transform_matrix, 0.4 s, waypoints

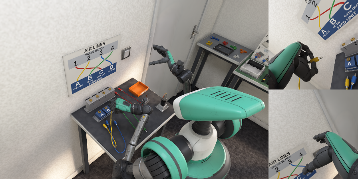R 511 -144 451, 81 55 -20, 57 -70 43, 96, tips 15 -12 123, 21 106 124, 4 106 125, -13 107 122, -28 104 102. L 482 150 189, 43 49 -75, -69 -36 -63, 1, tips 18 -35 106, 19 -57 107, 6 -45 63, -10 -42 56, -22 -41 51. Base. Camera -148 600 1076, 53 -51 -68, -61 -78 11
right matrix: -0.101 0.575 0.812 0.511 0.463 -0.695 0.550 -0.144 0.881 0.431 -0.196 0.451; gripper: 0.096; thumb: 0.015 -0.012 0.123; index: 0.021 0.106 0.124; middle: 0.004 0.106 0.125; ring: -0.013 0.107 0.122; little: -0.028 0.104 0.102
left matrix: 0.582 -0.687 0.434 0.482 -0.792 -0.360 0.493 0.150 -0.183 -0.631 -0.754 0.189; gripper: 0.001; thumb: 0.018 -0.035 0.106; index: 0.019 -0.057 0.107; middle: 0.006 -0.045 0.063; ring: -0.010 -0.042 0.056; little: -0.022 -0.041 0.051
base: 0.000 0.000 0.000

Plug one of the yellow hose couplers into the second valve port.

right matrix: -0.101 0.574 0.812 0.511 0.463 -0.696 0.549 -0.144 0.881 0.432 -0.196 0.451
left matrix: 0.238 -0.784 0.573 0.475 -0.815 0.160 0.556 0.118 -0.528 -0.600 -0.602 0.237; gripper: 0.000; thumb: 0.021 -0.055 0.093; index: 0.023 -0.038 0.094; ring: -0.010 -0.042 0.057; little: -0.021 -0.041 0.051
